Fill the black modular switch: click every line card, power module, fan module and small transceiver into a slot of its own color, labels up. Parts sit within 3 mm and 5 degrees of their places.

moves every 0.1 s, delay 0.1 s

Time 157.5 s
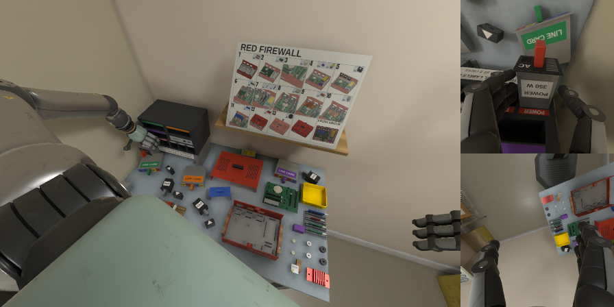C550 R605583262500600499417501555126t500425645i523574647m500574647r477574647e627505191 L395663401511596527404503529071t500545645i523457647m500456647r477456647e389549320

L489498463
L490499461501500500500
L493499463503501499500
L500500467506504498500
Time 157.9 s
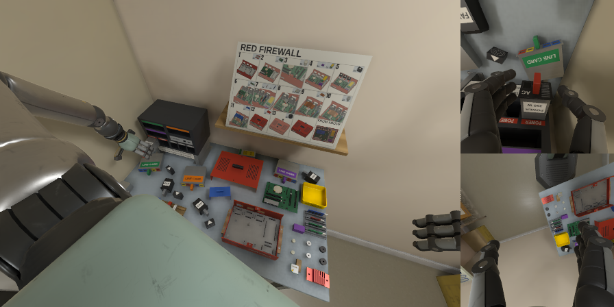C550 R605583262500600499417501555126t500425645i523574647m500574647r477574647e627505191 L391663387510595528404502529070t500544645i523457647m500456647r477456647e389535318

L509502476510506497500
L516503484513507496500
L517503487513507496500
L515501491510506497500
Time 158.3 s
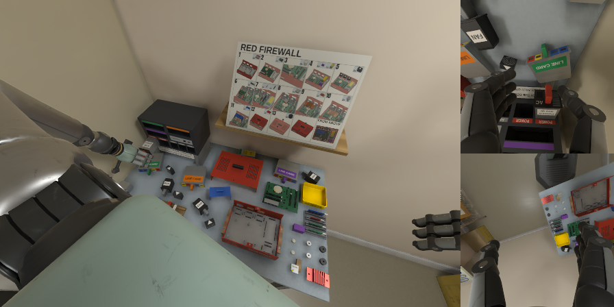C550 R605583262500600499417501555126t500425645i523574647m500574647r477574647e627505191 L396664378518590541407501538070t500544645i523457647m500456647r477456647e388530315

L511501496507504498500
L508500503504502499500
L507499511502501499500
L507498518
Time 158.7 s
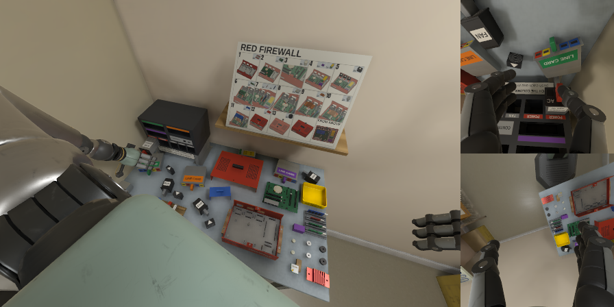C550 R606583262500600499417501555126t500425645i523574647m500574647r477574647e627505191 L400665378522585548409500542070t500544645i523457647m500456647r477456647e387532314

L510497525
L512497532t500501500
L510499531
L509499527t500501500
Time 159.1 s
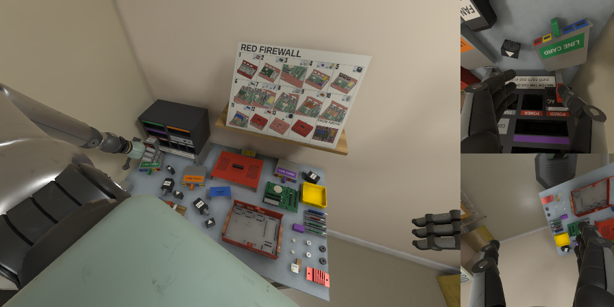C550 R606583262500600499417500555126t500425645i523574647m500574647r477574647e627505192 L404664390522585548409500542070t500544645i523457647m500456647r477456647e387537316

L508498521t500501500
L506497515
L505497512
L504498512t500501500
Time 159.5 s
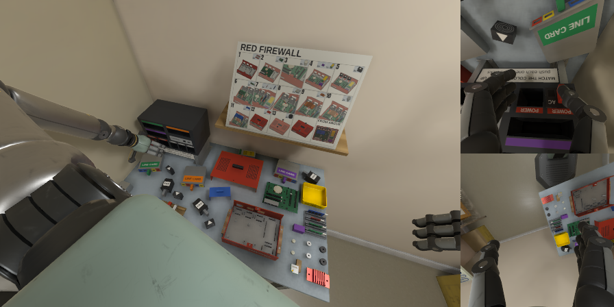C550 R605583262500600499417501555126t500425645i523574647m500574647r477574647e627505191 L406664396522585548409500542070t500544645i523457647m500456647r477456647e387540316

L506498515
L507498516
L506498515t500504501
hold
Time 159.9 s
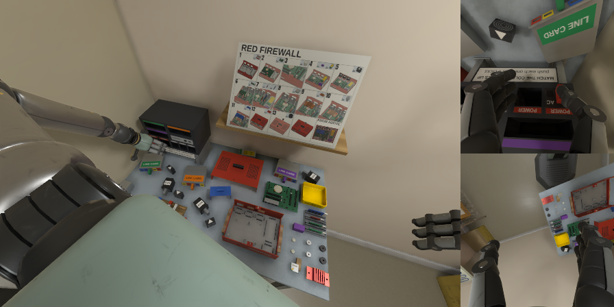C549 R606583262500600500417500555126t500425645i523574647m500574647r477574647e627505193 L406665400520586547408500540068t500542644i523457647m500456647r477456647e387543319

hold
L502498502t500506502
L498498489
L489499472501502500500t500505501
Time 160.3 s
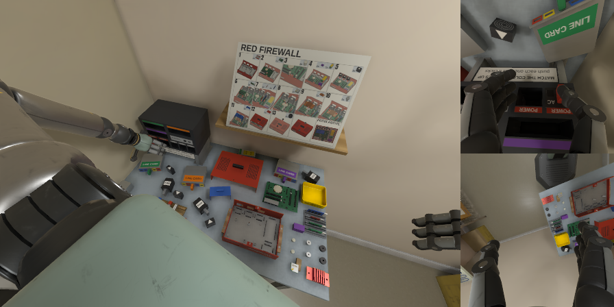C550 R606583262500600500417500555126t500425645i523574647m500574647r477574647e627505192 L406664398521585548408500540070t500544645i523457647m500456647r477456647e387542318

L480502455499499500500t500502500
L473503450498495500500t500499499
L469505452497492500500t500497499
L467507455497491500500
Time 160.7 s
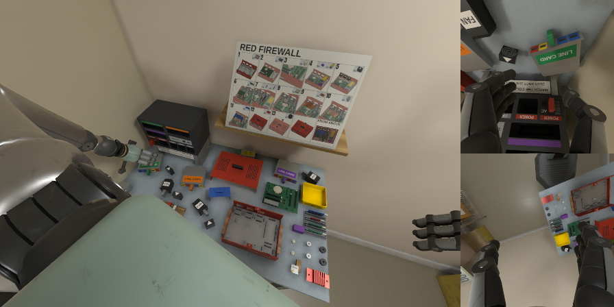C550 R605583261500600499417501555126t500425645i523574647m500574647r477574647e627505191 L397666380519586547407500536073t500547645i523457647m500456647r477456647e387534314

L467510456496490500500
L468510459496489501500
L468509458496489501500
L468508457497490501500
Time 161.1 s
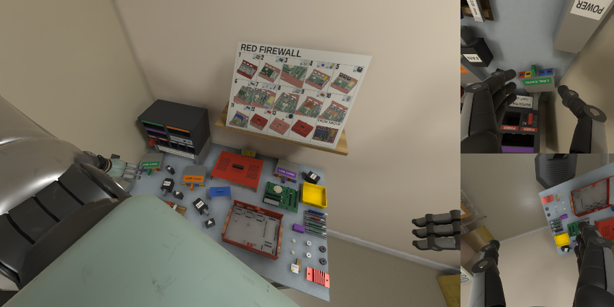C550 R606583262500600499417501555126t500425645i523574647m500574647r477574647e627505191 L383670362511589544402502521071t500545645i523457647m500456647r477456647e387532314

L469508458497491501500
L474510465497492500500
L481514474498494500500
L491518486499497500500
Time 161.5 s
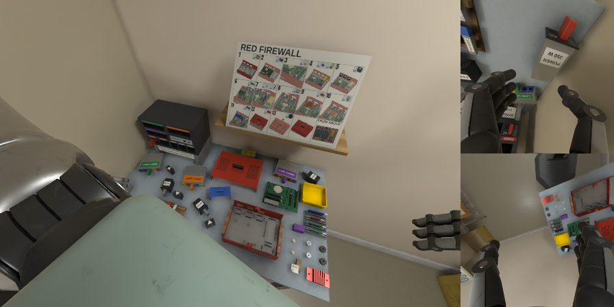C550 R606583262500600500417500555126t500425645i523574647m500574647r477574647e627505191 L371675346505591541400502508071t500545645i523457647m500456647r477456647e386535313

L497520495
L500513499
L500505499
hold
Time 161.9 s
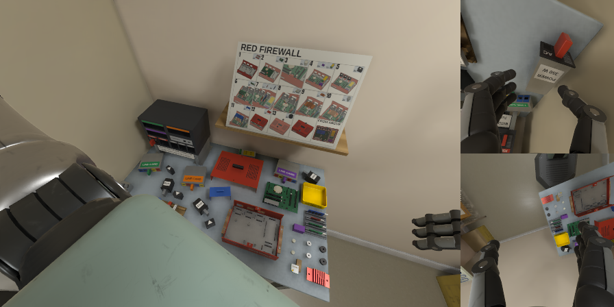C550 R606583262500600499417501555126t500425645i523574647m500574647r477574647e627505191 L369682344505591541400502507071t500545645i523457647m500456647r477456647e385542313

hold
hold
hold
hold
hold
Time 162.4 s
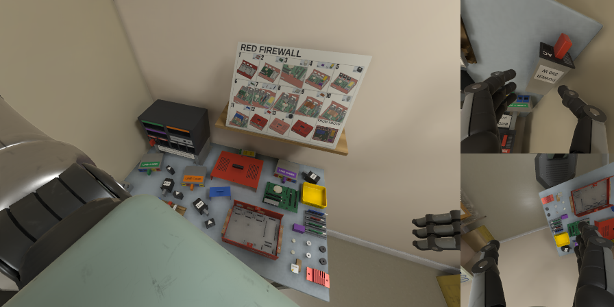C550 R606583262500600499417500555126t500425645i523574647m500574647r477574647e627505191 L369682344504591541400502507071t500545645i523457647m500456647r477456647e385543314

hold
L500499499
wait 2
L498501489500502501500
L496502478500505501500
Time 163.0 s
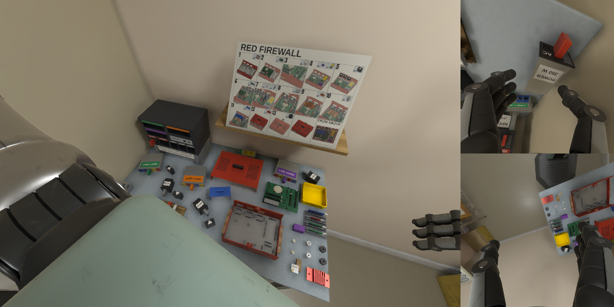C550 R606583262500600499417501555126t500425645i523574647m500574647r477574647e627505191 L369682344504591541400502507071t500545645i523457647m500456647r477456647e385543314

L494502471500508501500
L493503469500508501500
L495508474500506501500
L497512482500504501500
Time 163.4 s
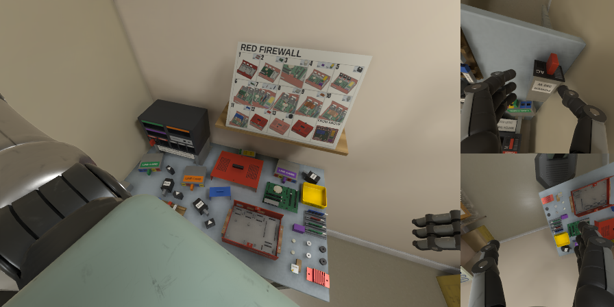C550 R606583262500600499417501555126t500425645i523574647m500574647r477574647e627505191 L366684333507591540401500516071t500545645i523457647m500456647r477456647e384546314

L499514490500503500500
L502513495500501500500
L506509496
L510503495
